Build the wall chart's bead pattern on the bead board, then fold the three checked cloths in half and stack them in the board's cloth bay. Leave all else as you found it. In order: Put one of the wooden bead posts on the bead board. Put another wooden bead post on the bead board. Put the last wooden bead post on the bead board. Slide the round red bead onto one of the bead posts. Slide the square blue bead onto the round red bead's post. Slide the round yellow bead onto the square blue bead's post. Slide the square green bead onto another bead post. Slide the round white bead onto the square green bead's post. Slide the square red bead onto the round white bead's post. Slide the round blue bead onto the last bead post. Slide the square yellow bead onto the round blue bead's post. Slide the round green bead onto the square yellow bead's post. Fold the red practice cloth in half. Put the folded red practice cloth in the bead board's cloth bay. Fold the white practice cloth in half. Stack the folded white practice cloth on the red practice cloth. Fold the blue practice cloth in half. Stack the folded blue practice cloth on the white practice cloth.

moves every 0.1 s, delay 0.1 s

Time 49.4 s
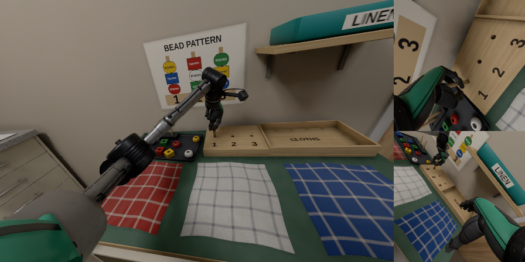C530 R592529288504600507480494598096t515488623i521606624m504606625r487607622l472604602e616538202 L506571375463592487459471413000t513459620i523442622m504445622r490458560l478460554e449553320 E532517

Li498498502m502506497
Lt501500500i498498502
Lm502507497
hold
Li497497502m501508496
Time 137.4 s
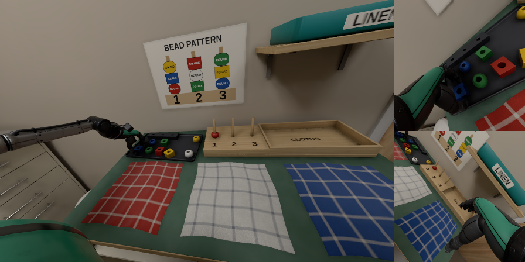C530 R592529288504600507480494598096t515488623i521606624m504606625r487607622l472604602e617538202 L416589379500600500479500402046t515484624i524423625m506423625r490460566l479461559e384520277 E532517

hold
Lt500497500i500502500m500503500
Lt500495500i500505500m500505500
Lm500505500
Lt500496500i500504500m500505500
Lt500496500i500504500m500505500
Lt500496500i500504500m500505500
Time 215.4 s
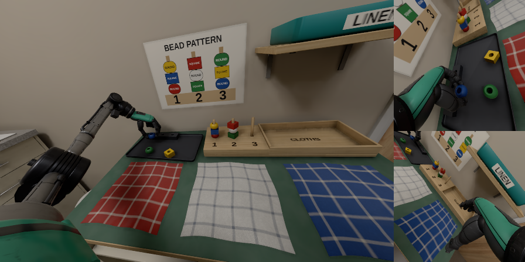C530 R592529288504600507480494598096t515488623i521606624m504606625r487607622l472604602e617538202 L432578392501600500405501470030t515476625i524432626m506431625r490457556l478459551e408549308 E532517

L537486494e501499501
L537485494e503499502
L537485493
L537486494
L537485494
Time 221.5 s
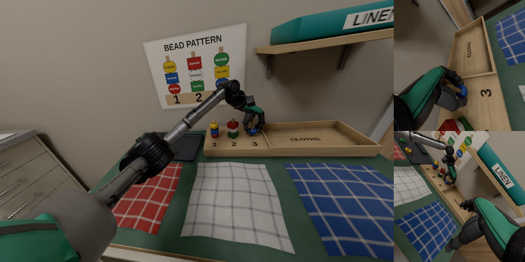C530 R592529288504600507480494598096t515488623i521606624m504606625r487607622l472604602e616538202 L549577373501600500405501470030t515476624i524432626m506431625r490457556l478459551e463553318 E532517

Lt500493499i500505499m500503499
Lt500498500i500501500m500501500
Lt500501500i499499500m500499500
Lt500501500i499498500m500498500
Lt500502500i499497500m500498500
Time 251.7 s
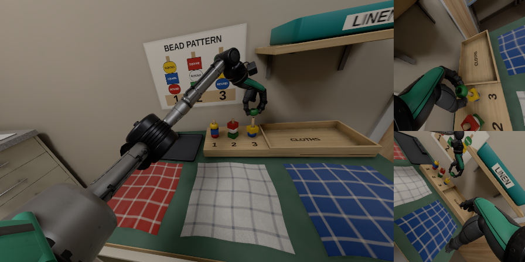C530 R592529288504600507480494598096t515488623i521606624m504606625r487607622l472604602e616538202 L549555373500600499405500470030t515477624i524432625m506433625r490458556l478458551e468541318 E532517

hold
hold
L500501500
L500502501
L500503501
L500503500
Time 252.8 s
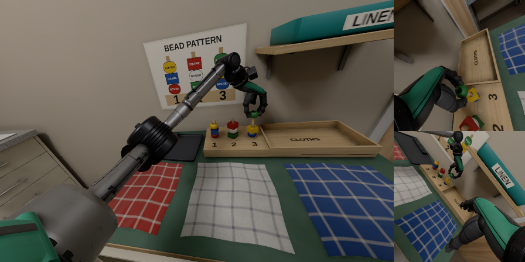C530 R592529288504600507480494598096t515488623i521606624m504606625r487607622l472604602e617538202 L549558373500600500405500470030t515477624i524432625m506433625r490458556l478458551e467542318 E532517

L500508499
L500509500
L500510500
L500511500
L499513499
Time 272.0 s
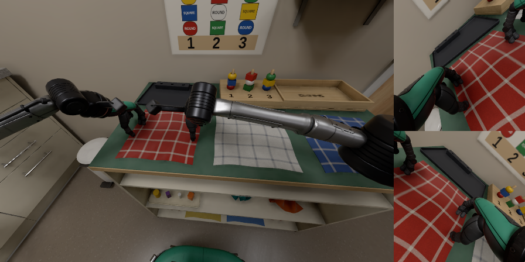C546 R491583330494600502500498600045t515515625i524575626m506575625r490540566l479539560e576546282 L439583337506600501475503403045t515486624i524426625m506425625r490459566l479461560e372543250 E506531

Rt500501500i500495500r500501500
Rt500499500i500496500m500496500r500500501l500500501 Li499501500m500503500
Rt500509499r500500499l500500499 Lt501485498i499505499m500507498r500500498l500500498
Rt500503500r500499500l500499500 Lt502476496i499509498m500511497r500500497l500500497
Rt500506500 Lt502474494i499510497m499512496l501500497
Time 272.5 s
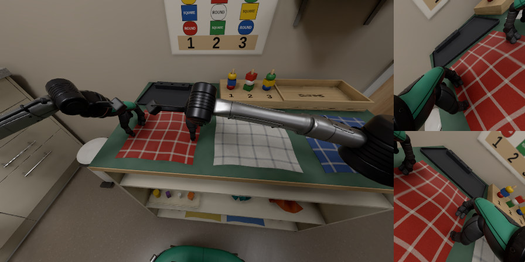C546 R491583330494600502500498600039t515516624i524570625m506570625r490540566l479539559e576546282 L439583336506600501475502403037t515483624i523432625m506431625r490459565l479461559e372543250 E506531

Rt500509499i500497500m500497500r500500499l500500499 Lt502479495i499509498m499509497r500500497l501500497
Rt500504500i500500501m500500501r500501500l500501500 Lt500493499m500505500r500500497
Rt500509499i500498500m500498500 Lt498515505i501490503m501490504r500500502l500500502
Rt501519497i499494498m500494498r500501498l500501498 Lr500500502
Rt502527494i499489497m500490496 Lm500487503
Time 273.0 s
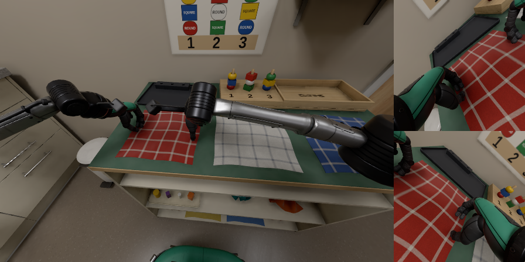C546 R491583329494600502500498600036t515518624i524568625m506569625r490541566l479539559e576546281 L439583337506600501475503403013t516465622i523437624m506439623r490460563l479461557e372543250 E506531

Rt502522495m500491497r500500497l501500497 Lt499511502m500490502r500500502l500500502
Rt499492502i501507502m500506502r500500502l500499502 Lt499510501m500492501
Rt498484504 Lt500510501m500493501r500500502
Rm500509503l500500502 L500500500500500500500t500510501
Rt499490502m500506502r500499501l500500501 Lt500509501m500496501
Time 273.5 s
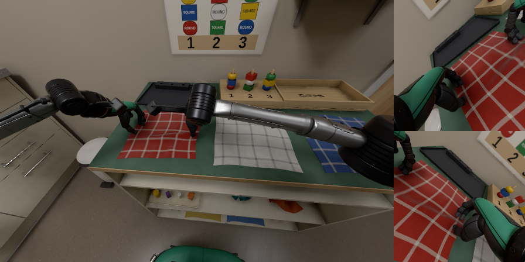C546 R491584330494600503500497600023t515530623i524568625m506567624r490541565l478539559e576546281 L439583337506600501475503403031t515475624i523430626m506428625r490460565l479461560e372543250 E506531

Rt500492502m500505501 Lm500498501
Rt500491502m501505501 Lm500500501
Rt500491502 Lt500503501m500501501
Rt499490501 Lm500502501
Rt499490501m500499500 Lt500500501m500502500
Rt499490501 Lt500499500m500503500
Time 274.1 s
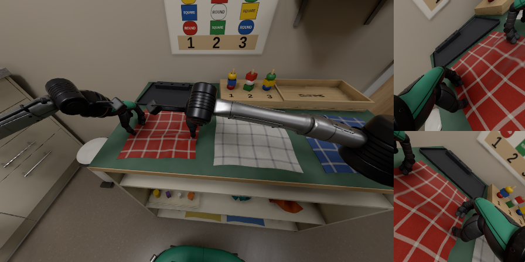C546 R491583330494600503500497600030t515526624i524570626m507572626r490540566l478539560e576546281 L439582337506600502475503403037t515481625i523430626m506427626r490460566l479461560e372543250 E506531

Rt499490501m499498500 Lm500503499
Lt500498500
R500501499t499485501i500504500m500503500 L500500499t499503500i500495500m501498499
R500498500499499500500t500479500i500510500m500510500 L500497498500499500500t500509499i500490500m501490499
R500495501499498500500t500472498i500515500m500515500 L500494498500498500500t500517499i500485500m500485500
R499492502499498500500t500471496i500517500m500517500 L500492498500498500500t500520499i500483500m500483500
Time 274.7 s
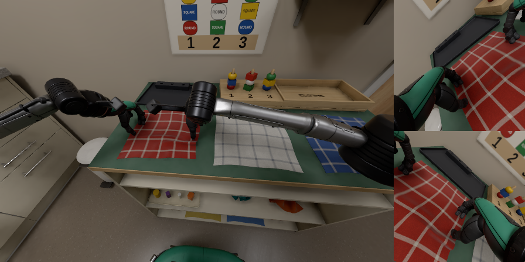C546 R491583330494600502500498600044t515515625i524574626m506574626r490540566l478539560e576546281 L439582336506600501476503403042t515482625i523425626m507426625r490460566l479461560e372543250 E506531

R499492502t500486499i500518500m500517500 L500493498t500517500i500482500m499483500
R500495501t500495501i500518500m500518500 L500496499t500515500i500483500m500482500
Rt500497500i500515498m500516499 Lt500512499i500488499m500484500
Li500492499
Rt500497499 Li500496499
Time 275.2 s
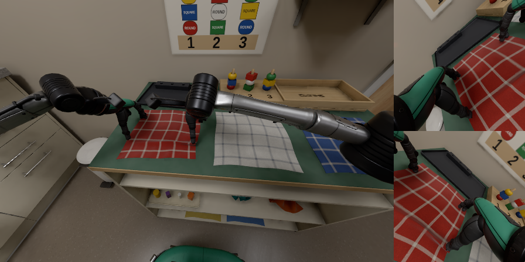C546 R491581331494600501498499600096t515490624i524602625m506601626r490540566l478539560e576544282 L439580336506600501477503403096t515509624i524398625m506398626r490460566l479461560e372542250 E506531

hold
hold
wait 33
R499501499 L500501500
R498502498 L500503500
R497505498 L500505500
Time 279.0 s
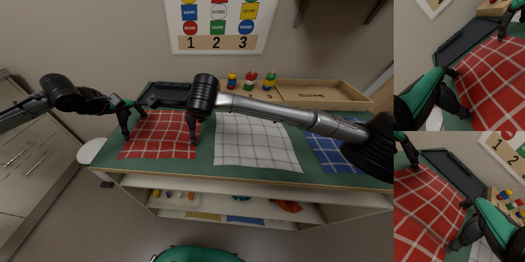C546 R491581331494600501498499600096t515487623i524605624m506606625r490540566l478539560e576544282 L439580336506600501477503403096t515512623i524395624m507394626r490460566l479461560e372542250 E506531

R497507498500501500500 L500507500
R499508498 L500508500
R500508499 L500508500
R500507499 L500506500
R500506500 L500505500499501500500
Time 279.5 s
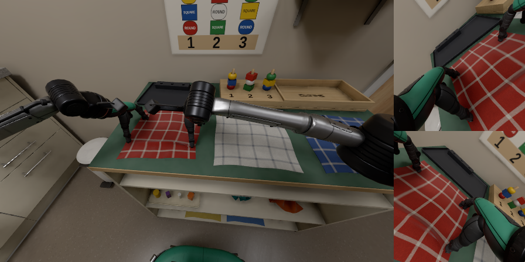C546 R490584330494600501499499600096t515487623i524605624m506606625r490540566l478539560e576546281 L439583336506600502477503403096t515512623i524395624m507394625r490460566l479461560e372543250 E506531

R500506500t500501501m500500501 L500505500t501500500
L500506500499500500500
hold
hold
R500507500
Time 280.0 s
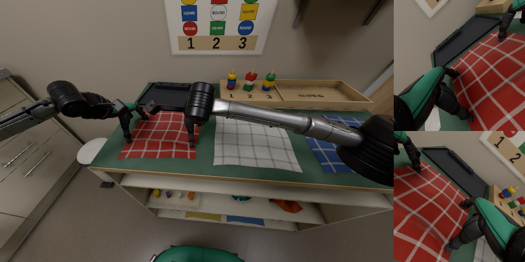C546 R490584330494600502499498600096t515488623i524605624m506606625r490540566l478539560e575546282 L439583337506600502477503403096t515513623i524395624m506394625r490460566l479461560e372543250 E506531

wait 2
Lt501499500
Rm500501500
hold
Rt501500500 Lm499500500
Rm500501501
hold
Lt502498500m500500501
Lt502497500
Lt502496501
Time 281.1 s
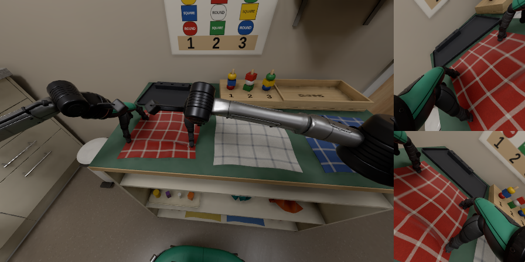C546 R490584330494600502499498600096t515488623i524605624m506606626r490540566l478539560e575546282 L439583336506600502477503403096t514512622i524395624m506393625r490460566l479461560e372543250 E506531

Lt502496501
Rt500507501i500491501m500495499 Lt500486503i500505501m500506500
Lt500487502
Rt500508501i500492501 L500505501t500490502i500505500
Ri500494501m500493501 Lt500493502i500505500m500507501
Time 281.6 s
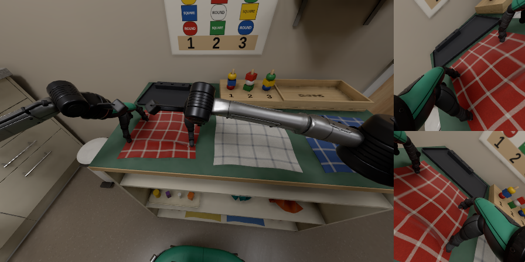C546 R490584330494600501499498600096t515490622i524597625m506606624r490540566l478539560e575546282 L439583336506600501477503403096t515510623i524399625m506394624r490460566l479461560e372543250 E506531

Ri500494500m500492501 Li500505500
Rm500497501 Li500506500m500508501
Rt500501502i500496500 Lt500495501i500505500
Ri500495500 Li500505500
Ri500494500 Li500505500m500507501
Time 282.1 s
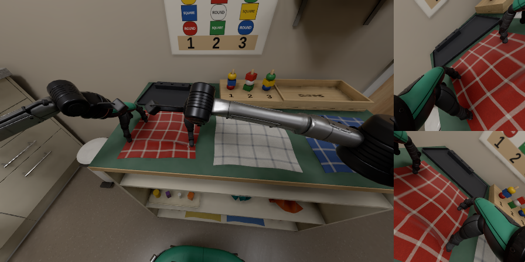C546 R490584330494600501499498600093t515489623i524590625m506606624r490540566l478539560e575546282 L439583336506600501477502403093t515509623i523408625m506396624r490460566l479461560e372543250 E506531

Li500505500m500502501
Rt500502501i500495500 Li500505500
Rt500501500i500495500 L500505500i500505500
Ri500495500 Li500505500
Rt500501500i500495500 Li500505500
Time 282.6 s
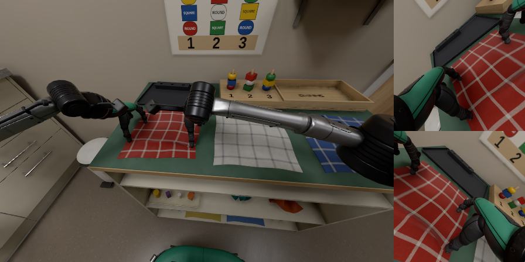C546 R490584330494600501499499600092t515487623i524582625m506605624r490540566l478539560e575546282 L439583336506600501477503403089t515509623i524414625m506395625r490460566l479461560e372543250 E506531

Ri500495500 Li500505500
Ri500495500 Li500505500
Ri500495500 Li500505500
Li500505500
Ri500495500 Li500505500
Li500505500
Li500505500
Rt500515504i499496500m500494501
Rt501530505i499489499m500487502r500500498l501500498 Li500505500
Rt501544503i498483497m500480501r500500497 Li500501500
Rt502546501i498483496m500479500l501501497 Lt501481503i499506499m500508501r500500499l500500499
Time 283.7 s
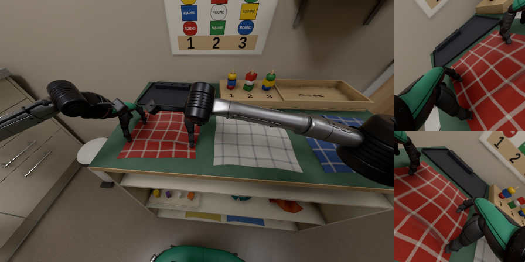C546 R490584330494600502499498600090t515487623i524580626m506604625r490540566l478539559e575546282 L439583337506600502477503403087t515509623i524419626m506396625r490460566l479461560e372543250 E506531

Rt501540497i499489497m500482499r500500497l501500497 Lt501467502i499513498m500516501r500500497l500500497
Rt501535494i500492498m499487498r500500497 Lt502456499i498519497m500522500l501500497
Rt502534493i500493499m499491499l500500498 Lt502458497i499514497m499520499r500500497
Rt502532491i499490499m500490498r500500497l500500498 Lt503462494i499511497m499514498r499500497l501499497
Rt502530489i498484497m500485496l500500498 Lt503466492i499510498m500511498
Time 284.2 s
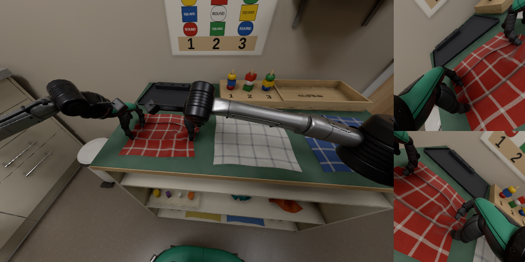C546 R493590328494600500498500600030t516523624i522557621m506579624r491540561l479539555e579553282 L442589334506600500478502402048t514489626i522437623m506415625r491460563l479461557e376550249 E506531

Ri498484497m500485497r499500497l500501498 Lt503466489i499514497m500514497r500500497
Rt502514494i498484496m499487498r499501498l500501498 Lt503472490i499514498m500514497r500499497l500500498
Rt502517493i498483495m499490499 Li499513497m500513498l500500498
Rt502520492i497482494m500492499r500501499l500501499 Lt502486494i498515496m500512498r500499497l500500498
Rt503522490i497481492m500493499r500501499l500501499 Lt502484494i497517495m500509499l500499498
